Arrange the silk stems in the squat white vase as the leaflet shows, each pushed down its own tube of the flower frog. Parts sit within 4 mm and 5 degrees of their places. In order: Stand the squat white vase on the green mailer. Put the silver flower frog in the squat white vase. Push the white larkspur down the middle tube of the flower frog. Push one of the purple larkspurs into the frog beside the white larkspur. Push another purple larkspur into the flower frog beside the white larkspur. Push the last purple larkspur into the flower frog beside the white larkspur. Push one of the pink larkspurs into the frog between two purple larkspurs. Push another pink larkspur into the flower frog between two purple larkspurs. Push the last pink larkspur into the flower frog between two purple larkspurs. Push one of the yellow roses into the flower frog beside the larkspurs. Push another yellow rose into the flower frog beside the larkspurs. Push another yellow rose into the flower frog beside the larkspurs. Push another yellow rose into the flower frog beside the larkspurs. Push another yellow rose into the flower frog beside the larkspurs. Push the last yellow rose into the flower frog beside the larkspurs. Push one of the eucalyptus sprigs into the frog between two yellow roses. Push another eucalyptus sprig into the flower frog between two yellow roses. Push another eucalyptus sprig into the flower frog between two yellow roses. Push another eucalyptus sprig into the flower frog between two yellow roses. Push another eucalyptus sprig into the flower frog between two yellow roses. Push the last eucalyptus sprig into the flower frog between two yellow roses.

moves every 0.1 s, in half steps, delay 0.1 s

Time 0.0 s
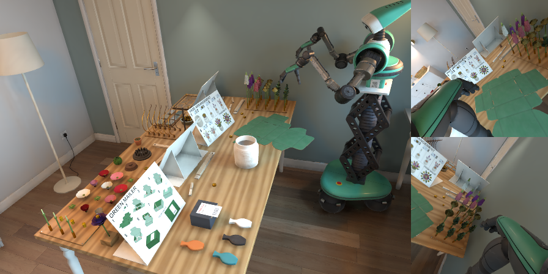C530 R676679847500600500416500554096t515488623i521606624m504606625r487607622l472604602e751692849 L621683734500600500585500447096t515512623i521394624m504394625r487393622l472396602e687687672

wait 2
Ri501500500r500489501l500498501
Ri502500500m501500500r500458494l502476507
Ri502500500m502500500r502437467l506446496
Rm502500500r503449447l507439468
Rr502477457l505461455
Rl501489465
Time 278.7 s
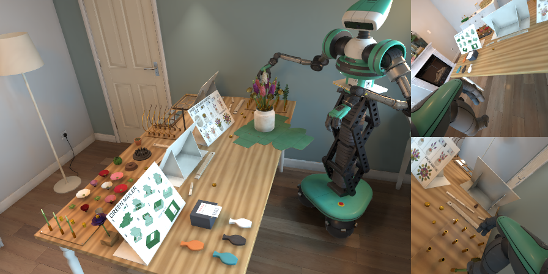C530 R604725875502600502403501525063t515508624i524586625m507586625r490540566l479539559e697685825 L649705610500600500595500532028t515475624i524432626m506431625r490460566l479461560e753684613

R534522532498500502500
R517516517
R506508506
hold
hold
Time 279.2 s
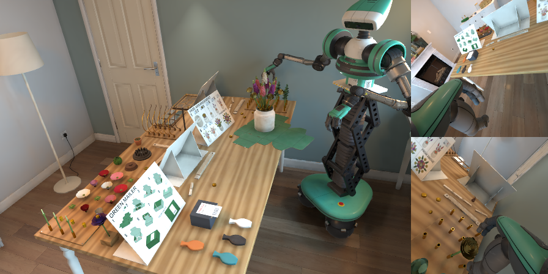C530 R612729883500600501403500525063t515508624i524586625m507586625r490540566l479539559e700685825 L649705610500600500595500532028t515475624i524432626m506431625r490460566l479461560e753684613

R500502498
R498518498
R498534496t500504500i500496500m500497500
R498540496t500506500i500494500m500495500
R500536498
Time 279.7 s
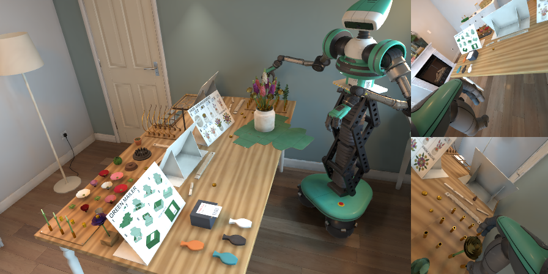C530 R612734882500600501403500525060t515509624i524584625m507584625r490540566l479539559e699686824 L649705610500600500595500532028t515475624i524432626m506431625r490460566l479461560e753684613

R500522500t500505500i500495500m500495500
R500508500t500504500i500495500m500495500
Rt500504500i500495500m500495500
Rt500504500i500495500m500495500
Rt500504500i500496500m500495500
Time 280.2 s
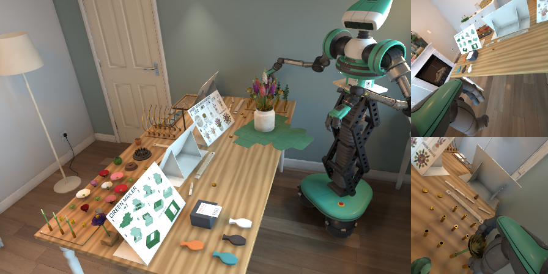C530 R612738882500600501403500525044t515517624i524575625m507576625r490540566l479539559e699687823 L649705610500600500595500532028t515475624i524432626m506431625r490460566l479461560e753684613

Rt500499500i500499500m500495500
Rt501503500i500499500m500499500
Rt501511499i500496500m499497499r500500498l500500499
Rt501519497i499493499m499494498r500500497l500500497
R500496500t501519496i499491498m500492497l501500497
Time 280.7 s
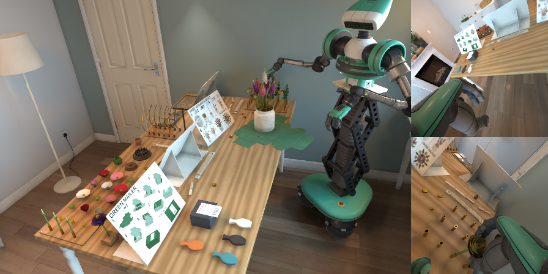C530 R612738882500600501403500525040t515519625i524574626m506574625r490540564l479539558e699687823 L649705610500600500595500532028t515475624i524432626m506431625r490460566l479461560e753684613

R500482500t501519496i499488498m500489497r500500497
R500466500r500500497l501501498
R502454500l500500498
R502446500r500500497l500500498
R500450502l500500498
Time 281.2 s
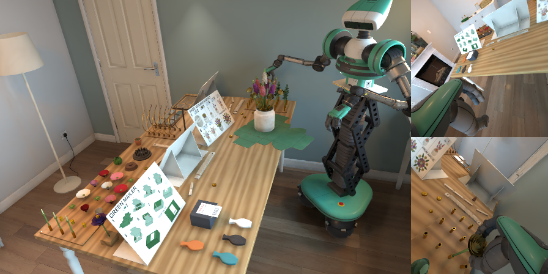C530 R612730882500600501403500525039t515519624i524573625m506573625r490540561l479539555e700686824 L649705610500600500595500532028t515475624i524432626m506431625r490460566l479461560e753684613

R500464500
R500480500r500501498l500501498
hold
hold
Rr500501499l500501499
R500498498500500502500
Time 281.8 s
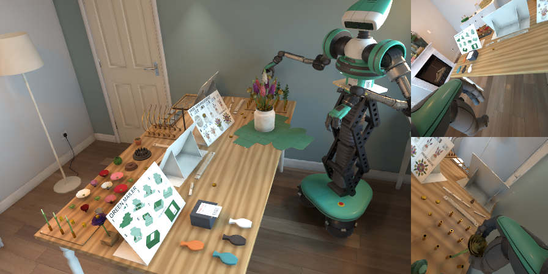C530 R612724882500600501403500525039t515519624i524573626m506573625r490541558l478540552e701684826 L649705610500600500595500532028t515475624i524432626m506431625r490460566l479461560e753684613

R499486490498494504500
R500472476498488506500r499501499l500501499
R496464448499482510500
R494466420497476512500
R495470402497474514500
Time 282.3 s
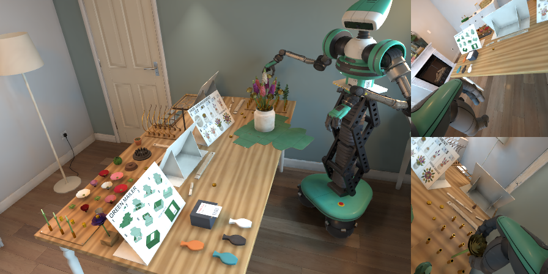C530 R611719876495600500402495517039t515519624i524573626m506573625r490542556l478542551e703686824 L649705610500600500595500532028t515475624i524432626m506431625r490460566l479461560e753684613

R494472394499474514500
R494474392499472514500
R496474392497472514500
R498470394495470514500
R500466396495470514500
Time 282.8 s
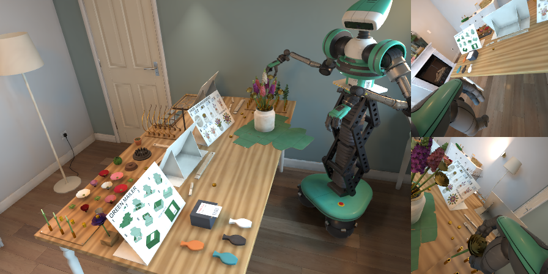C530 R610710845482598495402481490039t515519624i524573626m506573625r490542556l478542551e713694814 L649705610500600500595500532028t515475624i524432626m506431625r490460566l479461560e753684613

R504462397493470515500
R508460397493468517500
R510458397491468517500
R512458399491470515500
R511460403491472515500
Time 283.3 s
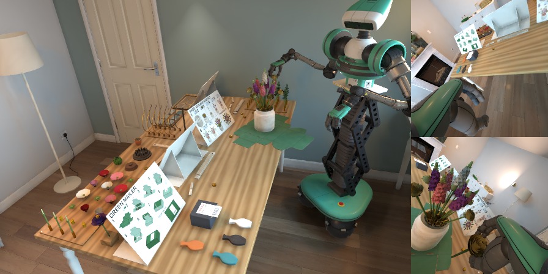C530 R612700816471594483413467464039t515519624i524573626m506573625r490542556l478542551e718697808 L649705610500600500595500532028t515475624i524432626m506431625r490460566l479461560e753684613

R511468409491472515500
R506484423493474515500
R500500440495476514500
R493512460497482510500
R491520481496490506500
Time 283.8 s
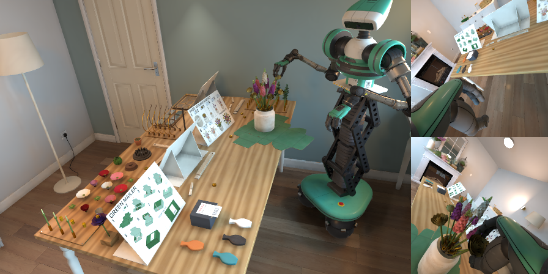C530 R614695795464589471428454447039t515519624i524573626m506573625r490542556l478542551e718700802 L649705610500600500595500532028t515475624i524432626m506431625r490460566l479461560e753684613

R491522491
R494518494
hold
hold
Rt500519496m500491498r500501499
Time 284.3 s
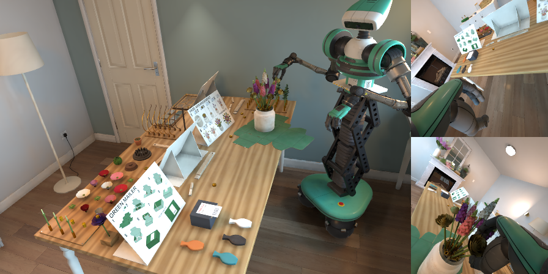C530 R612699793464588469431452446039t515519624i524573626m506573625r490542556l478542551e718701801 L649705610500600500595500532028t515475624i524432626m506431625r490460566l479461560e753684613

R500500500
hold
R498504498
R496506496
R494508496
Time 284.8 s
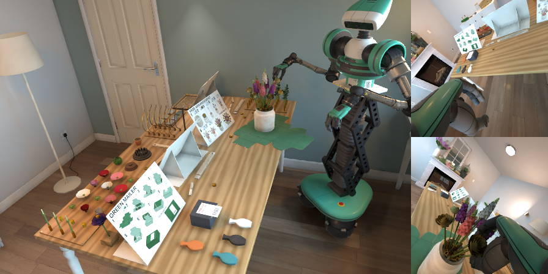C530 R612699793464588469431452446039t514519624i524573626m507573626r490543556l478542550e718701801 L649705610500600500595500532028t515475624i524432626m506431625r490460566l479461560e753684613

R494508496
R496508496
R496508498
R496506498
R498506498t503519496
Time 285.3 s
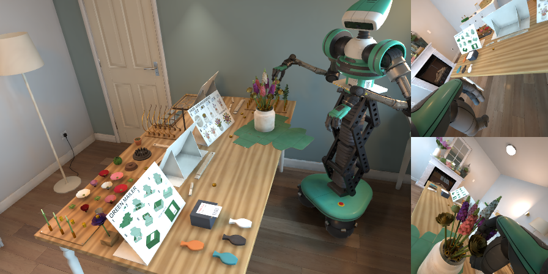C530 R611702792464588469431452446039t513519624i524573626m507573626r490543556l478542550e718701800 L649705610500600500595500532028t515475624i524432626m506431625r490460566l479461560e753684613

R498508496
R500498500
Rt503518496i498488497m500491497
hold
hold
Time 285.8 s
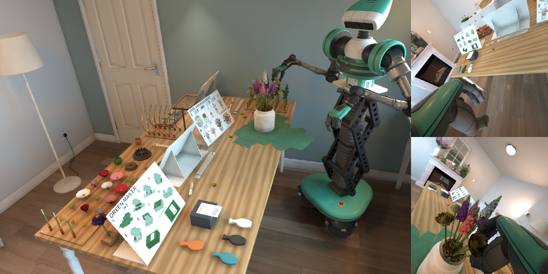C530 R611702792464588469431452446036t515521624i524572625m507571625r490543556l478542550e718701800 L649705610500600500595500532028t515475624i524432626m506431625r490460566l479461560e753684613

hold
hold
R502492502
R506486504
R504488502
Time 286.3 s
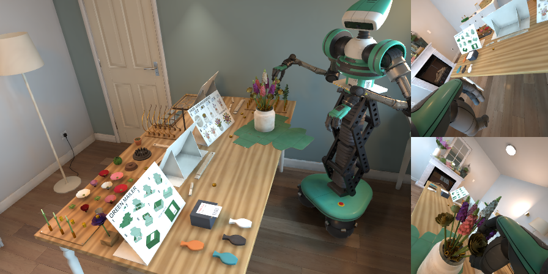C530 R611700792463588469431452446036t515521624i524572625m507571625r490543556l478542550e718701800 L649705610500600500595500532028t515475624i524432626m506431625r490460566l479461560e753684613

R502496500
hold
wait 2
R500504502
R500508502
R500510502
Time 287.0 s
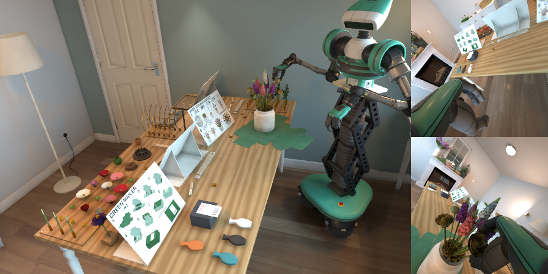C530 R611700792464588469431452446036t515521624i524572625m507571625r490543556l478542550e718701800 L649705610500600500595500532028t515475624i524432626m506431625r490460566l479461560e753684613

R498510502
R498510500
R498508498
R498508496
R496506496
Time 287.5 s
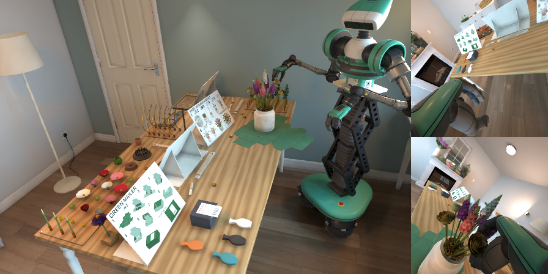C530 R611703792464588469431452446036t515521624i524572625m507571625r490543556l478542550e718701799 L649705610500600500595500532028t515475624i524432626m506431625r490460566l479461560e753684613

R496506496502500500500
R496506496
R494508496502500498500
R494508496
R494508496500500498500
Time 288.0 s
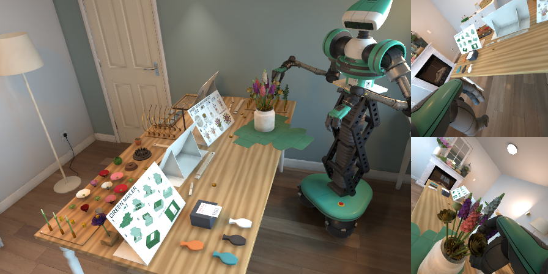C530 R610705791464588470430453446036t515521624i524572625m507571625r490543556l478542550e717701799 L649705610500600500595500532028t515475624i524432626m506431625r490460566l479461560e753684613

R494508496500500498500
R494506496
R496506494502500498500
R496508496
R494508496
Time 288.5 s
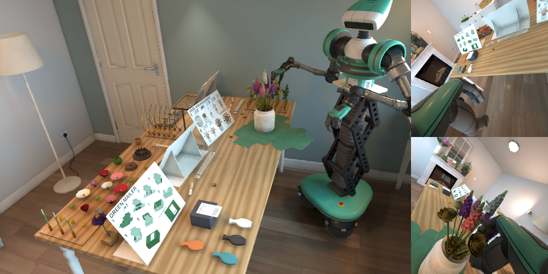C530 R608707790466589470430455445036t515521624i524572625m507571625r490543556l478542550e716702800 L649705610500600500595500532028t515475624i524432626m506431625r490460566l479461560e753684613

R494508496
R496510496
R498510496t501519496m500492498
R498508496
R498504498
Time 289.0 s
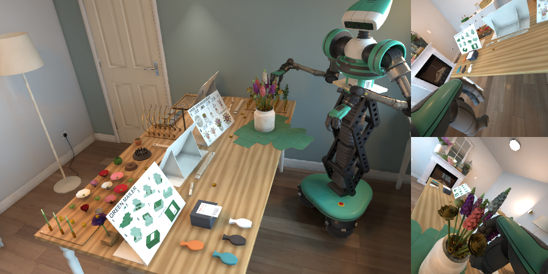C530 R607710789466589470429455445036t515521624i524572625m507571625r490543556l478542550e716702799 L649705610500600500595500532028t515475624i524432626m506431625r490460566l479461560e753684613

R500500500
hold
hold
hold
hold
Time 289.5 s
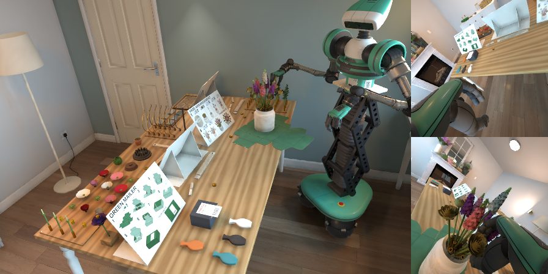C530 R607710789466589471429455445039t514519624i524573625m507572625r490543556l478542550e716702799 L649705610500600500595500532028t515475624i524432626m506431625r490460566l479461560e753684613

hold
Rt502516497i499490498m500493498
R498502500t501507499i499496499m500497499
Rt500499500i500501500m500501500
Rt500499500
Rt500499500i500502500m500502500
Rt500498500i500502500m500502500
Rt500496500i500504500m500505500r500500501
Rt500492500i500508500m500509500r500499502l500499501
Rt501494500r500498506l500499504
Rr500499504l501498507
Rr500499506
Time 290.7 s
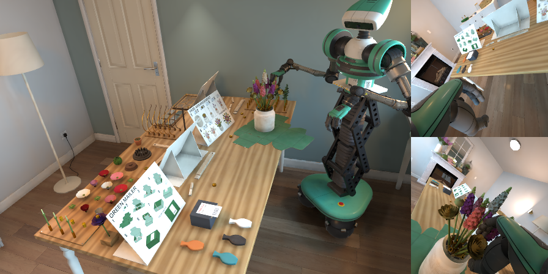C530 R607711789466589471429455445054t514512624i524581625m507581625r490542558l478541552e716702799 L649705610500600500595500532028t515475624i524432626m506431625r490460566l479461560e753684613

R506486504r500499505l500500502
R513470509l500500502
R519454517r500500502
R526444524502498498500t500502500i500499500m500499500r500500501l501499503
R533466542508496493500t500505500i500495500m500495500r500500501
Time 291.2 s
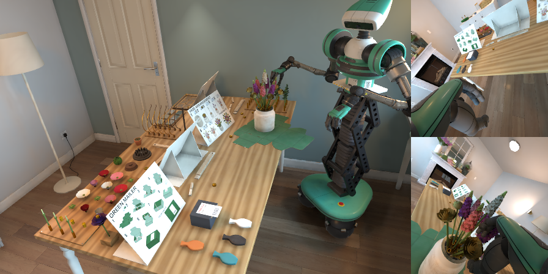C530 R610703792466589471429455445056t515511624i524582625m507582625r490540565l478540558e717700802 L649705610500600500595500532028t515475624i524432626m506431625r490460566l479461560e753684613

R541506563515494487500t500505500
R544538575517492483500t500505500i500495500m500495500
R544554577517492483500t500502500i500499500m500499500
R544558577517492483500t500507499i500497499m499497499r500500499l500500499
R546556577517492483500t500502500i500499500m500499500r501500500
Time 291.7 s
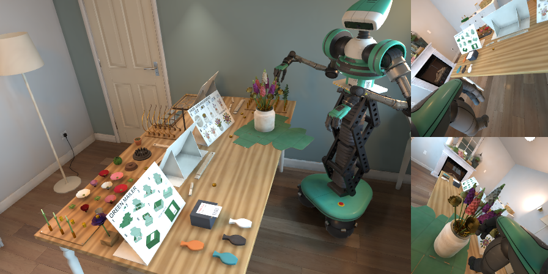C530 R620708808477595481429470437045t515517624i524576625m507577625r490540566l479539560e720695809 L649705610500600500595500532028t515475624i524432626m506431625r490460566l479461560e753684613

R550550578517492483500t500505500i500497500m500497500r500500499
R552548578517494483500t500498501i500500501m500500501r500500501
R550550575517494483500t500498500l500500501
R543552567515492483500i500501500m500501500
R530548548511494487500
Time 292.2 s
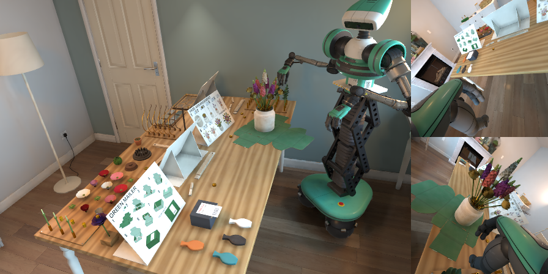C530 R633722830493600495430492429041t515519625i524575626m506575625r490540566l478539559e724689815 L649705610500600500595500532028t515475624i524432626m506431625r490460566l479461560e753684613

R516540525507496491500
R507526508r500500499
hold
R500500500502500500500
hold
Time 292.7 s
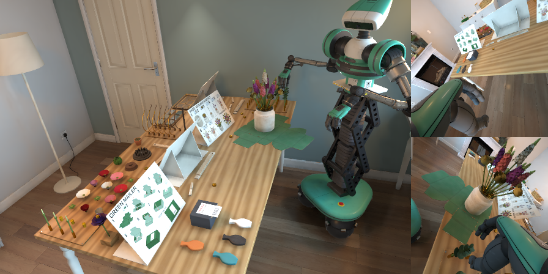C530 R638731838500600500432501426042t515518624i524575625m506575625r490540566l478539560e724688817 L649705610500600500595500532028t515475624i524432626m506431625r490460566l479461560e753684613

R500500500
hold
R500504500
R500516498
R500530498
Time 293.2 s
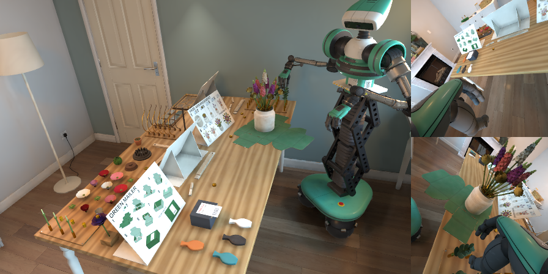C530 R638733838500600501432501426042t515518624i524575625m506575625r490540566l478539560e724688817 L649705610500600500595500532028t515475624i524432626m506431625r490460566l479461560e753684613

R502542498
R500546498t500503500i500496500m500496500
R500540498t500505500i500495500m500495500
R500528500500500500500m500495500
R500514500t500504500i500495500m500495500
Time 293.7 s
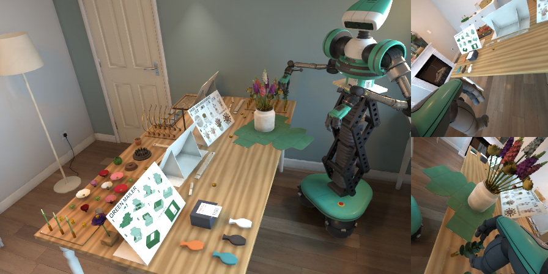C530 R638743837501600501432501426035t515521624i524571625m506571625r490540566l478539560e723690815 L649705610500600500595500532028t515475624i524432626m506431625r490460566l479461560e753684613

Rt500503500i500495500m500495500
Rt500503500i500495500m500495500
Rt500503500i500495500m500495500
Rt500504500i500495500m500495500
Rt500504500i500495500m500495500
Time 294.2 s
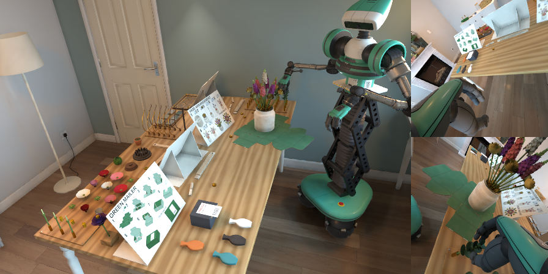C530 R638744837501600501432501426024t515525624i524564625m506564625r490540566l478539560e723690815 L649705610500600500595500532028t515475624i524432626m506431625r490460566l479461560e753684613

Rt500499500i500495500m500500499
Ri500495500
Rt500507498i499498499m500496498l501500499
Rt501516496i499497498m500493498r500500497l501500497
R500488500t501514497
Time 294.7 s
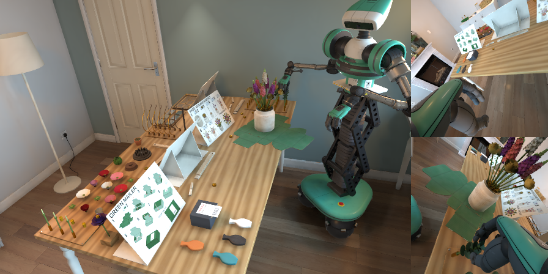C530 R638744837501600501432501426020t515526624i524560625m507562625r490540565l479539559e723690815 L649705610500600500595500532028t515475624i524432626m506431625r490460566l479461560e753684613

R500472500t501514497i499495498m499493498r500500497l501500497
R500456500i499494498r500500497l501500497
R500446500
R500448500r500500497l500500498
R500460500r500500497l500500498
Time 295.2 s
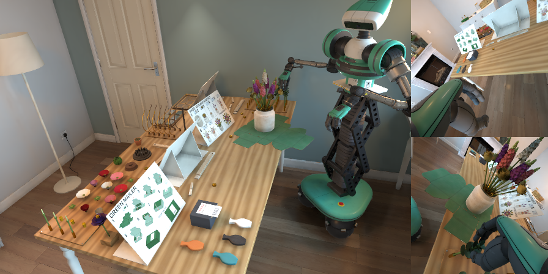C530 R638734837500600501432501426019t516527624i524560625m506563625r490540561l479539555e724689816 L649705610500600500595500532028t515475624i524432626m506431625r490460566l479461560e753684613

R500476500
Rm500492497r500501498l500501498
hold
hold
R500488498498494504500r499501499l500501499
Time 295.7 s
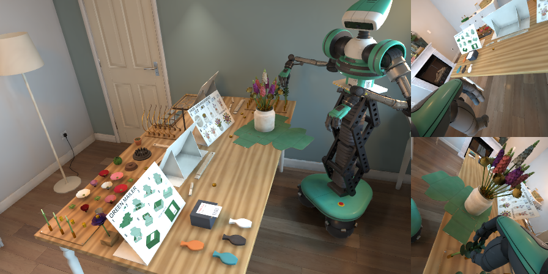C530 R638729837501600501432501426019t516527624i524560625m506562625r491541558l479540552e724688818 L649705610500600500595500532028t515475624i524432626m506431625r490460566l479461560e753684613

R499476492499488508500
R496468474499480514500
R493466454499474520500t500513497r500501499l500501499
R489468437500472522500
R487474427500470522500t500515496m500491496r500502499
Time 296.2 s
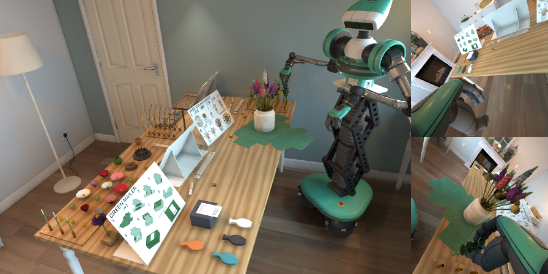C530 R637722830488599499446493416019t515527624i524560625m506562625r490542556l478542551e726688817 L649705610500600500595500532028t515475624i524432626m506431625r490460566l479461560e753684613

R482480425500468522500t501516495i499494498
R479482427500468522500t501518495i499493498m500490496
R479482429500470522500t501519495
R481482431500470524500t501518495
R485478431502470524500m499489495
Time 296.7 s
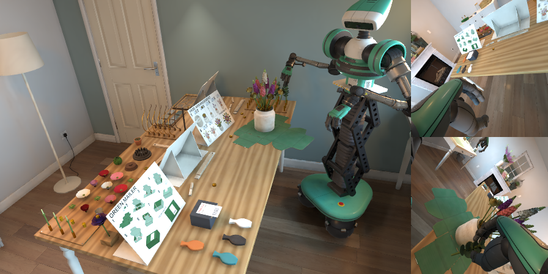C530 R631716807467594492478484404019t515528624i524560625m507563625r490543556l478542551e726692811 L649705610500600500595500532028t515475624i524432626m506431625r490460566l479461560e753684613

R491472428506472526500
R498464424510474525500
R504460419512476525500
R504462423512478527500
R505470431514478527500
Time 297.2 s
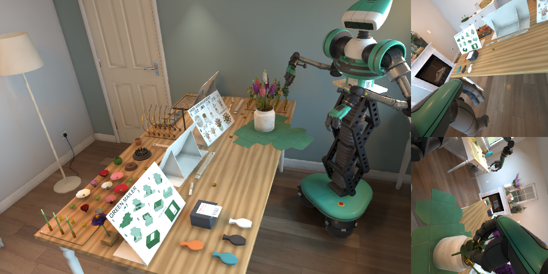C530 R630707786447584490506492401019t515528624i524560625m506562625r490543556l478542551e728694807 L649705610500600500595500532028t515475624i524432626m506431625r490460566l479461560e753684613

R502480448514480523500
R497492464511482519500
R493504481507488514500
R489514493505494508500
R488516499
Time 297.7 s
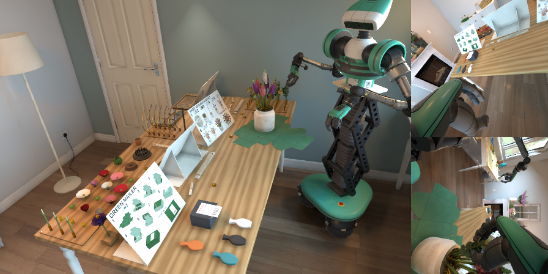C530 R629705778436576490519503402019t515528624i524560625m506562625r490543556l478542551e730694806 L649705610500600500595500532028t515475624i524432626m506431625r490460566l479461560e753684613

R490512499
R494506498
R498502500
hold
hold
hold
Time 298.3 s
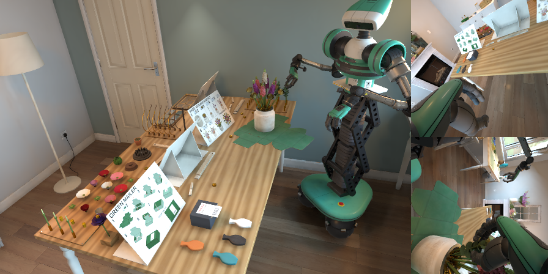C530 R627707777435576490520503402019t515528624i524560625m506562625r490543556l478542551e729694806 L649705610500600500595500532028t515475624i524432626m506431625r490460566l479461560e753684613

hold
R496502500
R494504498
R492506497
R492508499
R494506498i498493498m500488495
R494504498
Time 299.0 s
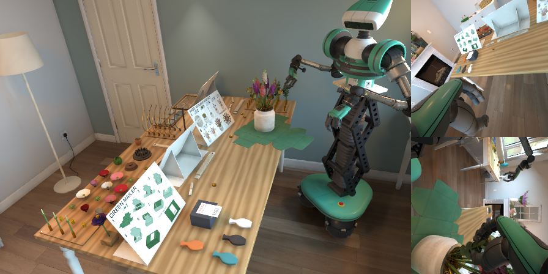C530 R626709777436576490519503402019t515528624i524560625m506562625r490543556l478542551e727695806 L649705610500600500595500532028t515475624i524432626m506431625r490460566l479461560e753684613

R494506498
R496506498
R496506500t500512497i499496499m500490496
R494506500
R494508498
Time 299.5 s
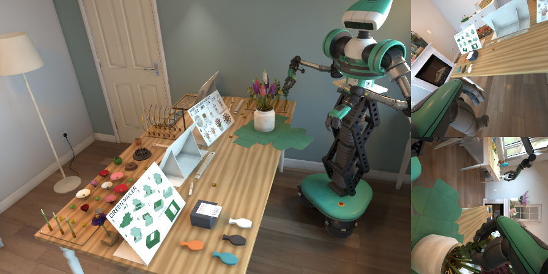C530 R624710777435576490519503402019t515528624i524560625m506562625r490543556l478542551e726695806 L649705610500600500595500532028t515475624i524432626m506431625r490460566l479461560e753684613

R494508498m499491496
R494506500
R494506500
R494508498
R492508499
